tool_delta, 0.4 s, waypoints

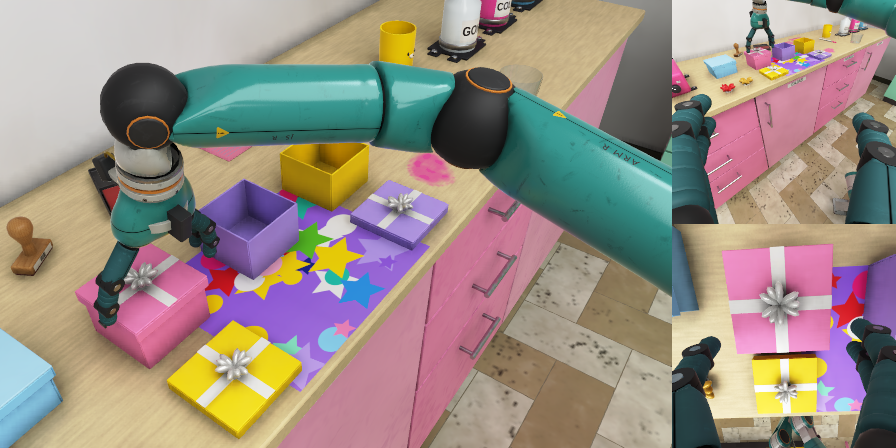R -199 480 476, -17 98 13, 58 0 81, 121, tips 0 -70 146, 12 69 147, -12 69 147. L 74 361 -112, -24 26 93, 97 7 23, 126, tips 0 75 145, 12 -74 147, -12 -74 147. Camera 584, 0 65 76, 100 0 0

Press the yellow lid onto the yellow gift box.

R433499491500526500500t500500500i500500500m500500500 L500500500
